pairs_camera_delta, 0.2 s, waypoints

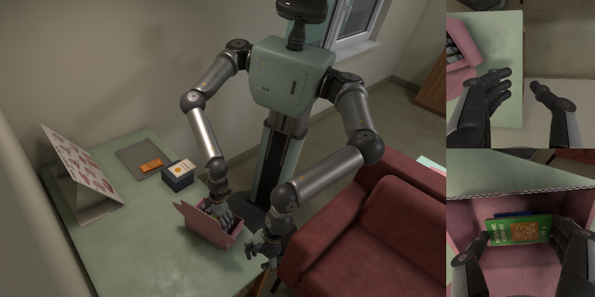R -33 302 1166, -6 75 65, 84 40 -38, 104, tips 0 -64 145, 23 58 147, 0 58 147, -23 58 147. L 121 368 938, -15 73 67, 56 62 -55, 31, tips 0 25 145, 23 -24 146, 0 -24 146, -23 -23 147. Base. Camera 1824, 7 -75 -65

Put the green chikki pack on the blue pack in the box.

R: position x=-1 y=+15 z=+13 rotation rx=-0.2 ry=-0.2 rz=+0.1 grip=-15 thumb thumb_x=+0 thumb_y=+12 thumb_z=+2 index index_x=+0 index_y=-7 index_z=+1 middle middle_x=+0 middle_y=-7 middle_z=+1 ring ring_x=+0 ring_y=-7 ring_z=+1 | L: position x=+0 y=-1 z=+0 grip=+1 thumb thumb_x=+0 thumb_y=+0 thumb_z=+0 index index_x=+0 index_y=-1 index_z=+0 middle middle_x=+0 middle_y=+0 middle_z=+0 ring ring_x=+0 ring_y=+0 ring_z=+0
